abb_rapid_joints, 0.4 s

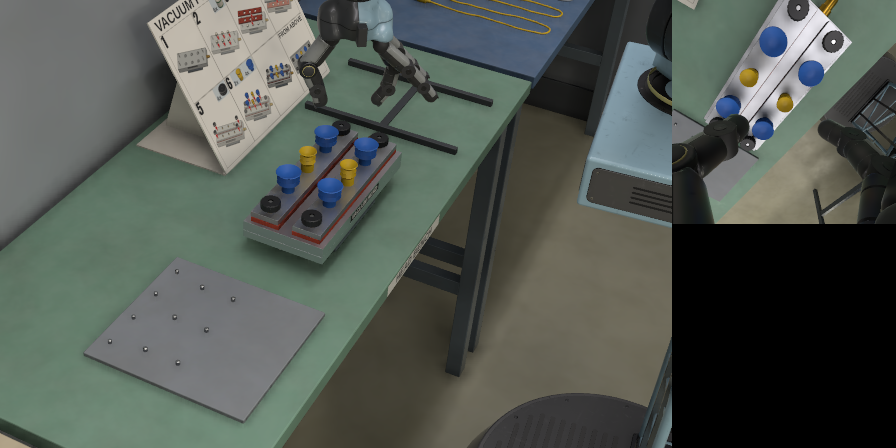R joints -54 37 -58 126 48 43 114, 566 59 237, 0 0 -100, -87 -49 0, 70, tips 0 -48 176, 30 124 158, 0 45 178, -30 124 157. Torso joints 662. Base. Camera 105 1472 1144, 25 -75 -62, -93 -35 5
MoveAbsJ [-54.0,36.8,-57.8,126.1,48.0,42.9,113.6], vmax, fine, tool0;
g_MoveTo 69.7;
Set_thumb [0.0,-47.6,175.7];
Set_index [30.3,123.7,157.9];
Set_middle [0.0,45.4,177.8];
Set_ring [-30.3,124.4,156.9];
Set_torso [662.3];
Set_base [0.0,0.0,0.0];

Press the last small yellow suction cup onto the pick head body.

Stop;
